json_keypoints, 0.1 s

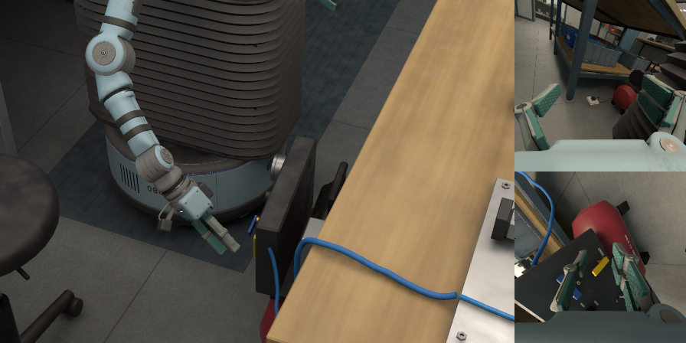R 332 -526 354, 67 1 -74, -66 47 -59, 40. L 245 277 464, 86 -51 -7, -46 -82 34, 120. Camera 870 -1665 1661, -29 69 -66, 92 38 0
{"right": {"points": [250.9, -526.8, 442.8, 351.4, -539.8, 371.8, 311.7, -511.2, 336.1]}, "left": {"points": [142.3, 338.1, 472.2, 213.0, 219.6, 487.8, 277.3, 334.4, 439.9]}}

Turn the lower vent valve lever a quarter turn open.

{"right": {"points": [229.2, -528.4, 459.9, 339.1, -536.8, 394.4, 273.0, -505.1, 341.7]}, "left": {"points": [142.6, 337.9, 472.2, 213.5, 219.4, 487.8, 277.7, 334.3, 439.9]}}
